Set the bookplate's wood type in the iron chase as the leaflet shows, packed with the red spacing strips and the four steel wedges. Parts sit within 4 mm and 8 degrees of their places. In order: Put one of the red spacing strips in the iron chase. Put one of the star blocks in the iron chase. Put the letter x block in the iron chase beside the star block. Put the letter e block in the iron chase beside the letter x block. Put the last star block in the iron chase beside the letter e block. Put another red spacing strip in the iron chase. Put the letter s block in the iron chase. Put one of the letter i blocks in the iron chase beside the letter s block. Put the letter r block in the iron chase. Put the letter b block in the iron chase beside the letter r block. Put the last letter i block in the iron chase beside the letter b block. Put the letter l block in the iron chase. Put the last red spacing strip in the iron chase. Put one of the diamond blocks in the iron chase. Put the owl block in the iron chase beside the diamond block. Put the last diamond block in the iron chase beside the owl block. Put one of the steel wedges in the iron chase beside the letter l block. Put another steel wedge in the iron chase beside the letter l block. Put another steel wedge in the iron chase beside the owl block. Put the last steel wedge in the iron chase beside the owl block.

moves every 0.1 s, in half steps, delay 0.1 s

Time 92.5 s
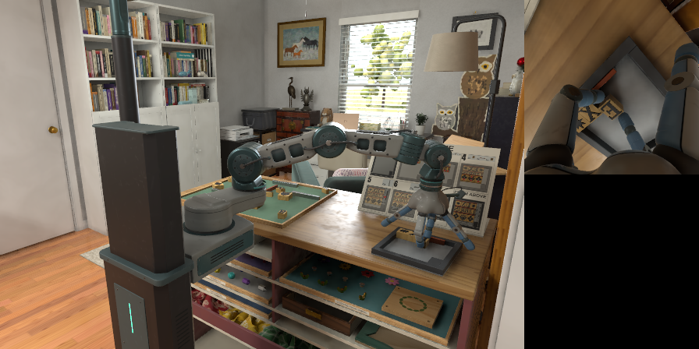C516 R623623500504600507436508424041t500470657i623500639m500530658r377500639e552550512

R502490508532500472500
R507494514525500481500
R511498513515500491500
R513498515506500496500
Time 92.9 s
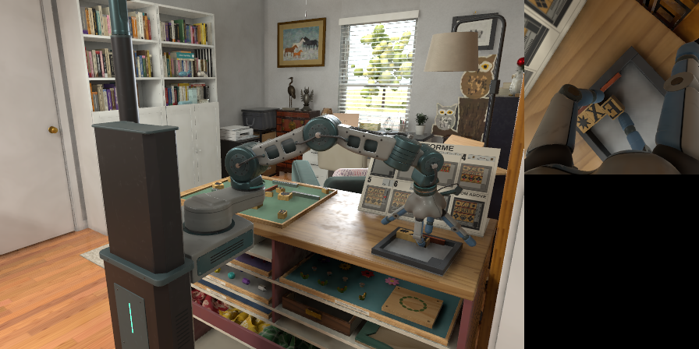C516 R624622502521595524439532428042t500469657i624500638m500530658r377500639e545544505

R513500517
R509500513t500501500
R506500508
hold
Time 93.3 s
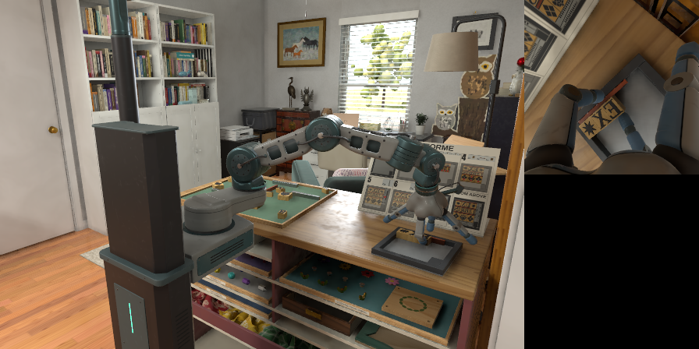C516 R626621505522594526439534428042t500470657i624500638m500531658r377500639e547544504

R502500502m500499499
Rm500498499
hold
Rm500497499
R498498498
R496496496m500496499
R496484494
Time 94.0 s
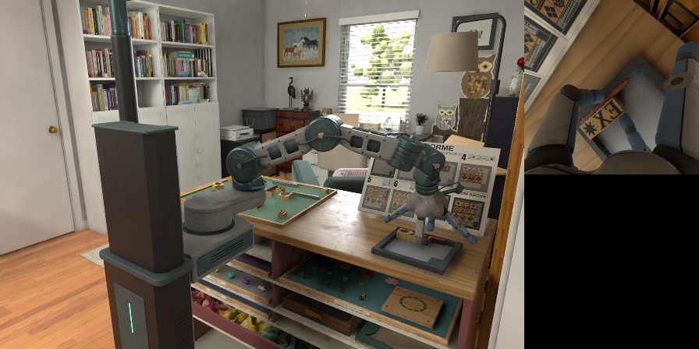C516 R626621505522594526439534428042t500470657i624500638m500531658r377500639e547544504

R496468496
R494452504498498502500m500501500
R485438513496492504500t500499500
R470446528492484508500t500498500m500503500e487474521
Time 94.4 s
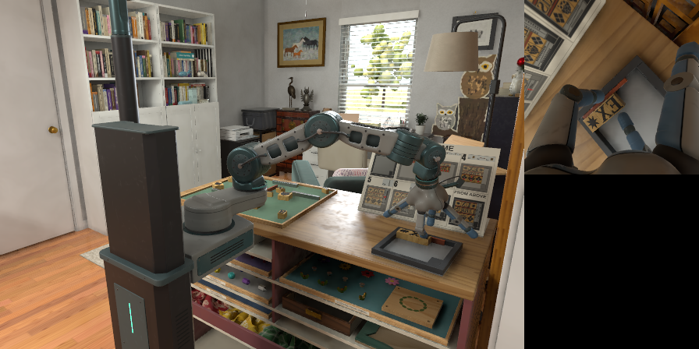C516 R625615504522594525439533428039t500470657i624500638m500529657r377500639e546540504

R452466543485474511500t500498500e480486543
R432486564479462513500
R414494581475454513500
R401498591475448513500e427518600
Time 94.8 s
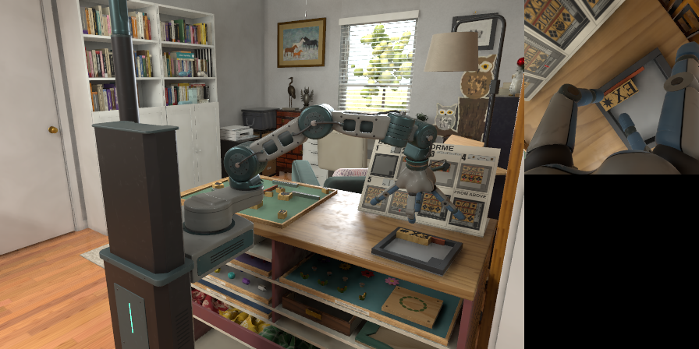C516 R616607513511598519452522415044t500468657i624500638m500531657r376500639e541536513

R395500595475444511500
R395502595478444507500e397538597
R393500596484444503500e389524584
R391498594490444501500e390496564
